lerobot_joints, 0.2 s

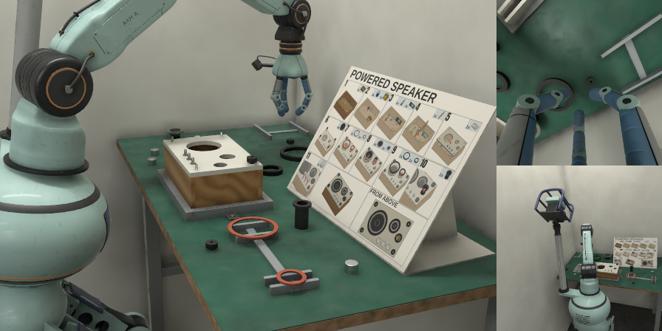R joints -19 39 68 -4 64 -4, 561 202 105, -1 0 -100, 91 41 -1, 35, tips 0 -26 147, 22 13 146, -22 13 146. Torso joints 209. Base. Camera -87 -1248 481, 33 89 -32, 94 -34 0
{"j1.pos": -19.4, "j2.pos": 38.6, "j3.pos": 67.7, "j4.pos": -3.6, "j5.pos": 64.5, "j6.pos": -3.7, "grip.pos": 25, "thumb_x.pos": 0.0, "thumb_y.pos": -25.6, "thumb_z.pos": 146.5, "index_x.pos": 22.2, "index_y.pos": 13.0, "index_z.pos": 146.3, "middle_x.pos": -22.2, "middle_y.pos": 12.7, "middle_z.pos": 146.2, "t1.pos": 208.6, "forward.pos": 0.0, "left.pos": 0.0, "turn_left.pos": 0.0}

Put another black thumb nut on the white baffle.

{"j1.pos": -20.7, "j2.pos": 44.4, "j3.pos": 63.2, "j4.pos": -4.1, "j5.pos": 62.7, "j6.pos": -22.6, "grip.pos": 25, "thumb_x.pos": 0.0, "thumb_y.pos": -25.8, "thumb_z.pos": 146.6, "index_x.pos": 22.3, "index_y.pos": 13.1, "index_z.pos": 146.3, "middle_x.pos": -22.2, "middle_y.pos": 12.7, "middle_z.pos": 146.2, "t1.pos": 208.6, "forward.pos": -0.1, "left.pos": 0.0, "turn_left.pos": 0.0}
